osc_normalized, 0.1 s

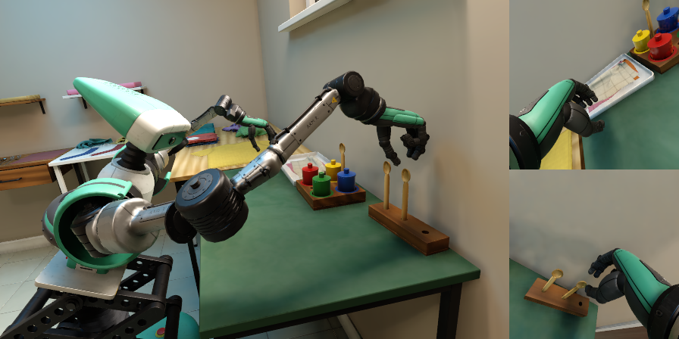R 803 -256 970, 24 1 -97, 97 1 24, 23, tips 15 28 124, 24 66 125, 6 66 125, -10 40 66, -22 39 59. L 587 284 902, 18 0 -98, -98 5 -18, 41, tips 14 -19 124, 21 -75 125, 4 -75 126, -13 -75 122, -28 -77 109. Base. Camera 397 -838 1189, 12 94 -31, 98 -16 -11

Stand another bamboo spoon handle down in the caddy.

[-0.001, 0.003, -0.021, 0.000, 0.000, 0.000, 0.51, 0.000, 0.000, 0.000, 0.000, 0.000, 0.000, 0.000, 0.000, 0.000, 0.000, 0.000, 0.000, 0.000, 0.000, 0.000, 0.000, 0.000, 0.000, 0.000, 0.000, 0.000, 0.14, 0.000, 0.000, 0.000, 0.000, 0.000, 0.000, 0.000, 0.000, 0.000, 0.000, 0.000, 0.000, 0.000, 0.000, 0.000, 0.000, 0.000, 0.000]
